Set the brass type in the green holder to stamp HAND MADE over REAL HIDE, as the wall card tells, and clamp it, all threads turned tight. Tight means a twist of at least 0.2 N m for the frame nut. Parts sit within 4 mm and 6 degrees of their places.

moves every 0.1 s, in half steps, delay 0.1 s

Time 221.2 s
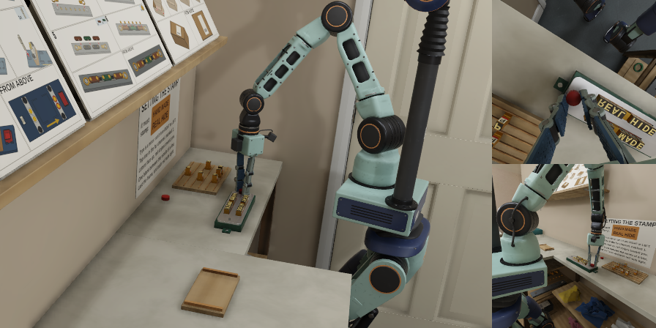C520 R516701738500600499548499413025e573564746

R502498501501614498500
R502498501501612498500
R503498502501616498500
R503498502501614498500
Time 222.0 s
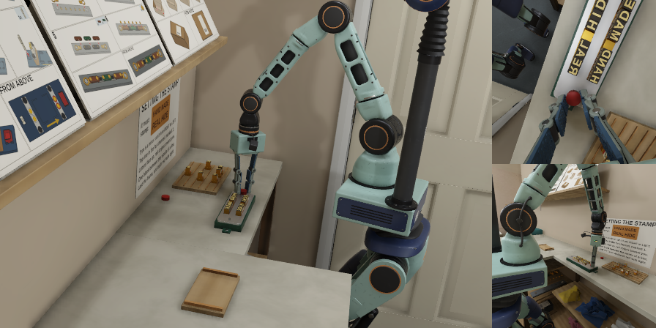C520 R516701739501600499406500465025e569561732

R504498498503616499500e496498472
R502498497500612500500
R502498497500612500500
R502498497500616500500
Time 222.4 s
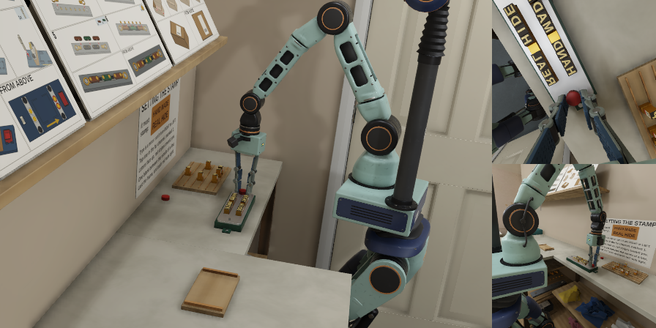C520 R517701739500600500412500548025e568560726

R499498497500616500500
R499498497500614500500
R499498497500594500500
R498498499500550500500
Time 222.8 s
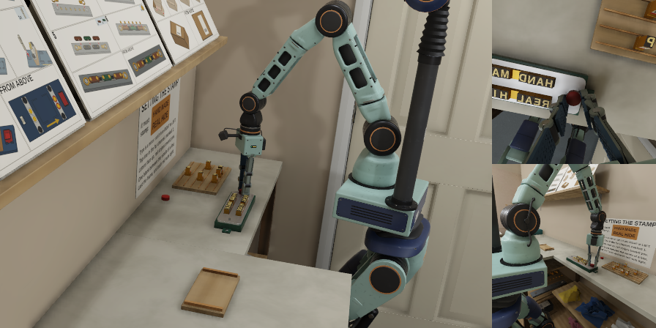C520 R517701739500600500486500599025e566560717

hold
hold
R498498499500500500512
hold
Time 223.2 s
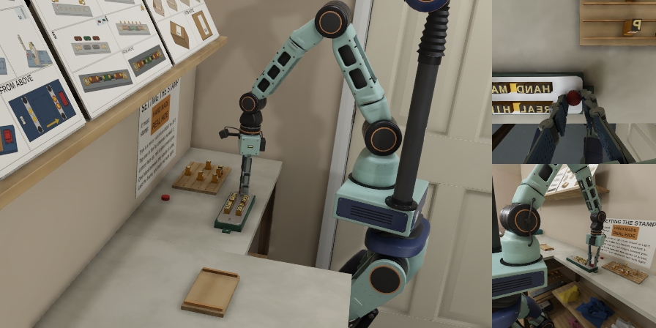C520 R517701739500600500493500600025e566561717

hold
hold
hold
hold
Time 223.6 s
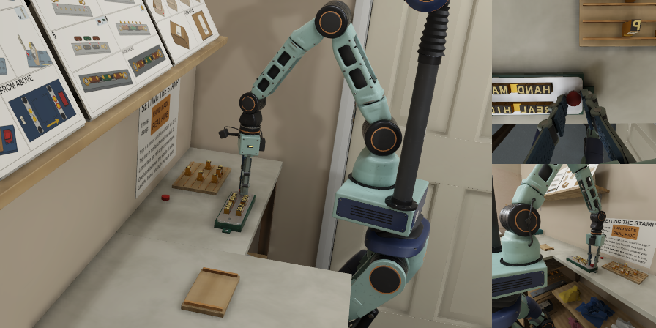C520 R517700739500600500493500600032e566561717

R500500500500496500500
R502500501500460500500
R503502502500416500500
R502502504500392500500
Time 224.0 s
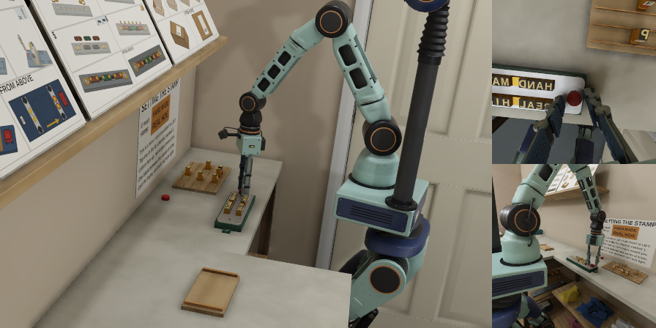C520 R517700739500600500472500596037e566560717

R499500502500388500500
R497498501498386499500e508500537
R499500502498386499500
R499500502500384500500
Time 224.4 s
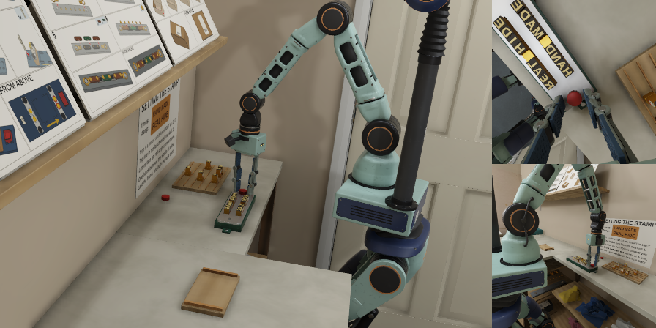C520 R517700739501600500406501533037e568560726

R498500499500386500500
R498500499500386500500
R497502501498386499500
R500502500498384499500
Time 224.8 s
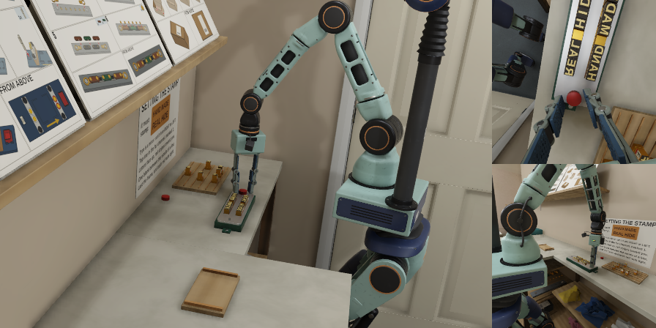C520 R517701739501600500409501459037e569561730

R498500499497386501500e511506540
R499500497499388502500
R500500500500386500500
R501500498500386500500
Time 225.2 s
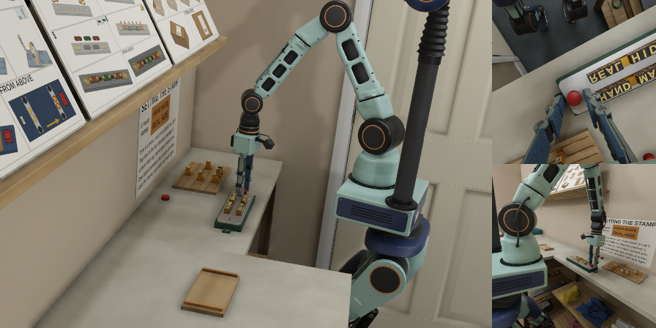C520 R516701739500600500472500404037e571562738

R499500497498386499500
R501500498498384499500e511514544
R501500498500386500500
R501500498499388502500
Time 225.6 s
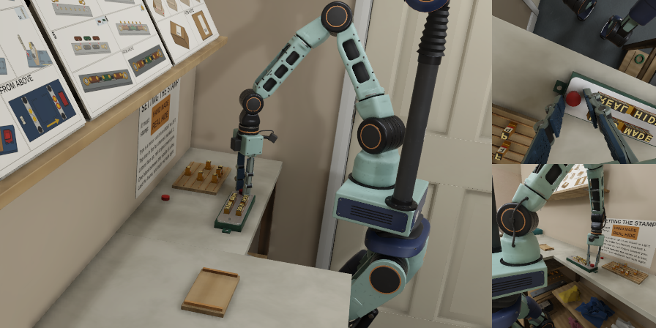C520 R517700739501600500564499423037e573565747

R501500498500388500500
R502502501500386500500
R500502500498388499500e512524550
R503500499498386499500
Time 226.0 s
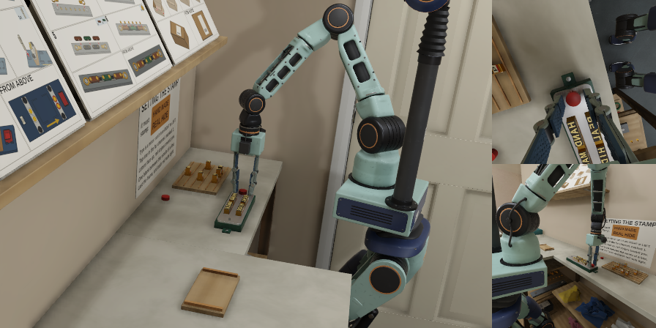C520 R517701738501600500600499498037e576569757

R502500501500388500500
R503500499500386500500
R500502500498390499485
R499502502497424501500
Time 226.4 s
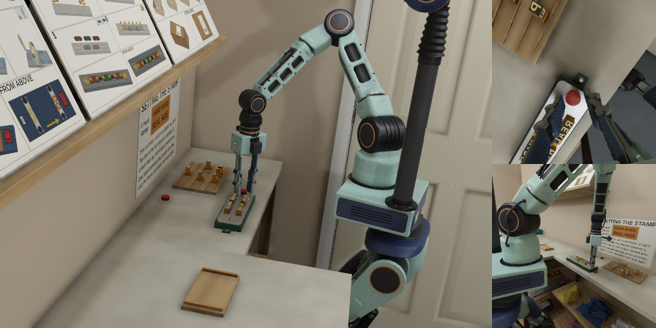C520 R517701738501600500567499574035e578574766

R499500502499470502500
hold
R501498498500504500500
R501500498500540500495e496492491
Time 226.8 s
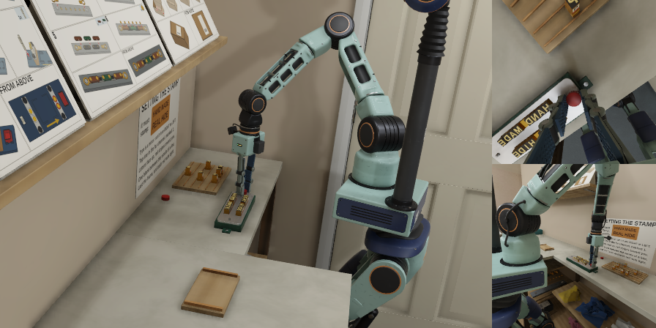C520 R517701739500600500557500582025e578575767

R501500498501584498500
R501500498501608498500
R501500498500616500500
R500500500501614498500
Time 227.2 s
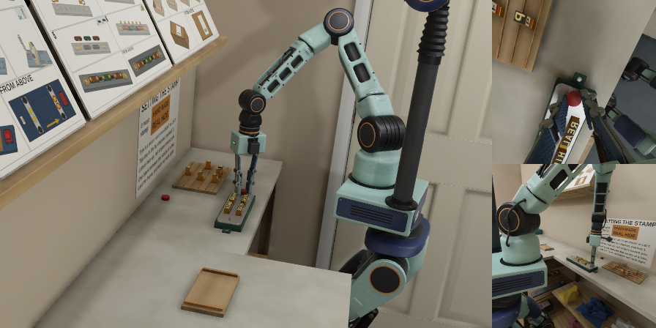C520 R517701738500600499598500522025e576570760

R500500500501612498500
R500500500501614498500
R500500500501614498500e489484460
R500500500501614498500
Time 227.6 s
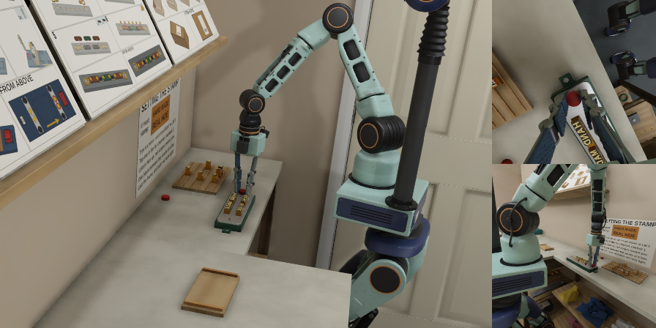C520 R516701739500600499587499450025e574566752

R500500500501616498500
R502500501501614498500
R502498501501614498500
R502498501501612498500
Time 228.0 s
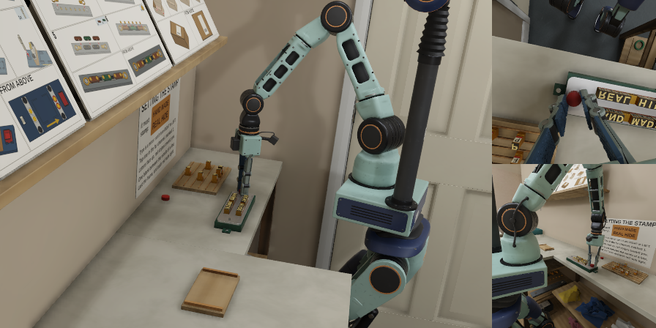C520 R516701739500600499518499402025e572563744

R502498501501616498500e493492470
R502498501501614498500
R502498501501614498500
R503498502503616499500
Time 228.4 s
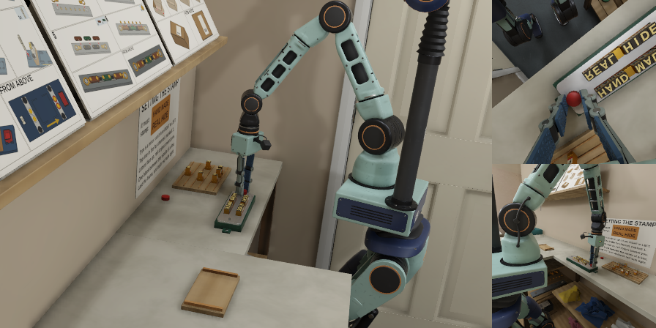C520 R516701739501600499438500422025e570562737

R503498502503616499500
R503498502501612498500
R504498500501614498500
R504500500501614498500
